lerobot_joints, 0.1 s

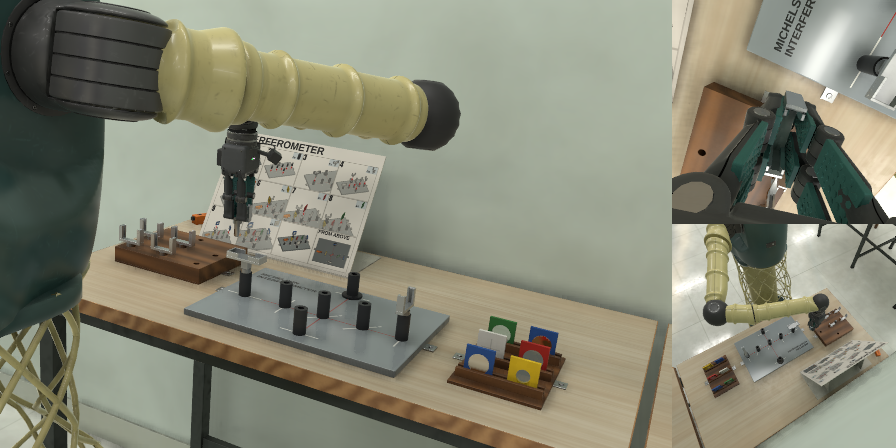R joints 82 27 86 104 81 84 -24, 682 39 147, 1 0 -100, -98 -20 -1, 14. Torso joints 822. Base. Camera -590 -911 590, 84 47 -28, 51 -86 9
{"j1.pos": 82.0, "j2.pos": 26.5, "j3.pos": 86.0, "j4.pos": 104.0, "j5.pos": 80.8, "j6.pos": 84.1, "j7.pos": -23.5, "grip.pos": 12, "t1.pos": 822.4, "forward.pos": 0.0, "left.pos": 0.0, "turn_left.pos": 0.0}

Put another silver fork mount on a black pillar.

{"j1.pos": 82.6, "j2.pos": 32.7, "j3.pos": 85.4, "j4.pos": 108.3, "j5.pos": 81.2, "j6.pos": 84.1, "j7.pos": -31.4, "grip.pos": 0, "t1.pos": 822.0, "forward.pos": 0.0, "left.pos": 0.0, "turn_left.pos": 0.0}
